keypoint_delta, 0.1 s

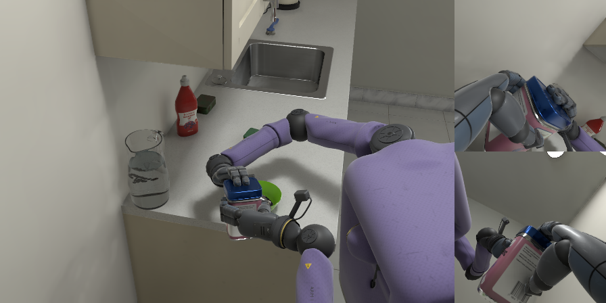R 30 712 809, 17 22 -96, 4 -97 -22, 81, tips -2 8 104, 26 105 103, 7 105 103. L 38 692 774, -19 26 95, 98 -3 20, 67, tips 7 0 105, 26 -83 107, 7 -83 107. Camera 929, 0 58 81, 100 0 0

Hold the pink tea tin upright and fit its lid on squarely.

R501502496502487499501516504t503504501i500501498m500501498 L500498502486499498515498504t508466498i500526497m501514500
